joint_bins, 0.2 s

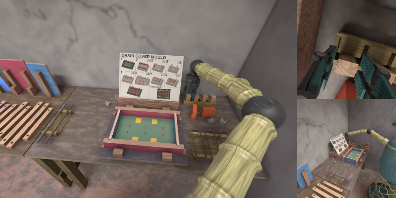R joints 113 46 52 67 -67 -78 17, 896 -505 845, 0 0 -100, -7 -100 0, 43. Torso joints 488. Base. Camera 117 -199 1492, 75 -1 -67, 1 -100 3

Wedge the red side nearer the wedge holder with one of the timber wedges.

128 128 128 127 128 128 127 43 128 128 128 128
